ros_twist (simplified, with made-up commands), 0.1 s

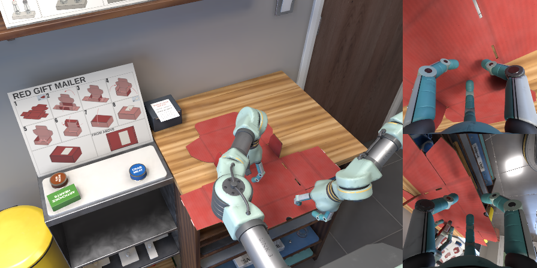R 433 -76 43, 44 3 -90, -52 82 -23, 50, tips 0 -33 147, 28 17 146, -28 17 147. L 626 43 32, 0 0 -100, 0 100 0, 50, tips 0 33 147, 28 -17 147, -28 -17 147. Base. Camera -40 497 981, 66 -29 -69, -41 -91 -1

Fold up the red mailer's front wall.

right_twist: {linear: {x: 0.032, y: -0.003, z: -0.075}, angular: {x: 0.00, y: 0.00, z: 0.00}}
right_gripper: {position: 0.050}
right_thumb: {thumb_x: 0.000, thumb_y: 0.000, thumb_z: 0.000}
right_index: {index_x: 0.000, index_y: 0.000, index_z: 0.000}
right_middle: {middle_x: 0.000, middle_y: 0.000, middle_z: 0.000}
left_twist: {linear: {x: 0.001, y: 0.004, z: -0.062}, angular: {x: 0.00, y: 0.00, z: 0.00}}
left_gripper: {position: 0.050}
left_thumb: {thumb_x: 0.000, thumb_y: 0.000, thumb_z: 0.000}
left_index: {index_x: 0.000, index_y: 0.000, index_z: 0.000}
left_middle: {middle_x: 0.000, middle_y: 0.000, middle_z: 0.000}
cmd_vel: {linear: {x: 0.000, y: 0.000}, angular: {z: 0.00}}
